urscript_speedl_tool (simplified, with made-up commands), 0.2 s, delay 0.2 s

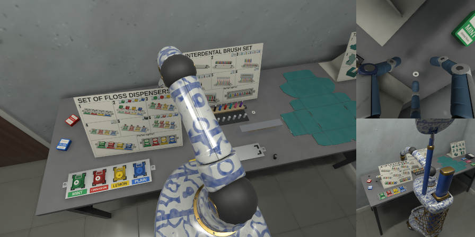R -54 748 634, -1 100 0, -47 0 88, 70, tips 0 -43 146, 37 22 145, -37 21 145. Base. Head -10 57. Camera 799, 0 83 55, 100 0 0

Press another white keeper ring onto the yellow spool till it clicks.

speedl(in_tool([-0.087, 0.043, 0.023, -0.01, -0.02, -0.39]), a=5)
rq_move(174)
set_thumb([0.000, 0.043, -0.032])
set_index([-0.035, -0.019, -0.030])
set_middle([0.037, -0.023, -0.031])
set_base([0.000, 0.000, 0.00])
set_head([0.00, 0.00])
